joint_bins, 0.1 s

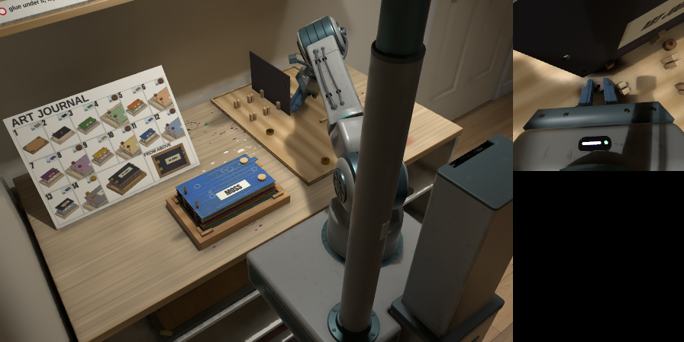R joints 23 70 -26 59 57 73 53, 656 -278 25, 20 46 -86, 91 -41 -1, 18. Torso joints 555. Base. Camera -355 493 863, 64 -39 -66, -56 -83 -5

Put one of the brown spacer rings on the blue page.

126 126 123 130 132 131 126 0 128 128 128 128
